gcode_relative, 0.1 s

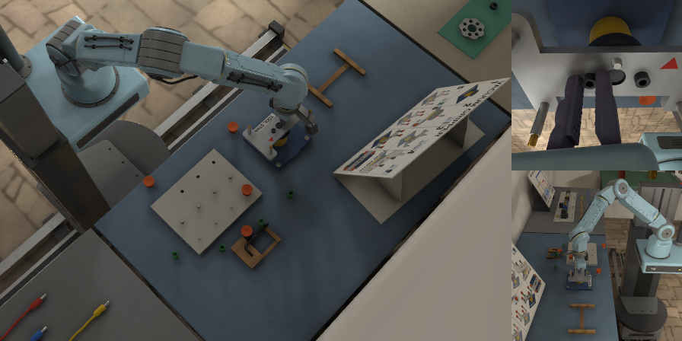R 338 -499 904, 0 1 -100, -98 -19 0, 13. Base. Camera -267 -945 2387, 28 25 -93, 70 -72 2

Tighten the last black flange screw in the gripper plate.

G91 G1 X0.1 Y1.2 Z-0.1 A-0.1 B0.5 C-11.4 S0.4
